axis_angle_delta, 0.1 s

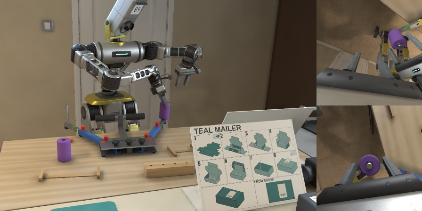R 276 195 126, 14 40 -91, 95 -31 1, 75. L 266 309 226, -35 0 -94, 1 -100 0, 50. Base. Camera 1836 -874 670, -80 53 -28, 54 84 4

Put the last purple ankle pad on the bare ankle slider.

right position: 0.2 -0.5 1.7; rotation: -0.10 0.40 -0.91 3.8
base: 0.0 0.0 0.0
